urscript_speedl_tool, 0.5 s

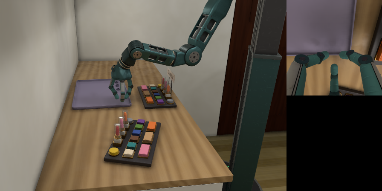R -94 459 1115, 0 100 0, 94 0 -35, 30, tips 0 -23 152, 20 12 152, -20 12 152. Base. Camera 510, 1 37 93, 100 -2 0

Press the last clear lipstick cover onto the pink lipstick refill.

speedl(in_tool([-0.027, 0.013, -0.026, 0.00, 0.00, -0.02]), a=5)
rq_move(180)
set_thumb([0.000, -0.018, 0.000])
set_index([0.016, 0.008, 0.000])
set_middle([-0.013, 0.007, 0.000])
set_base([0.000, 0.000, 0.000])
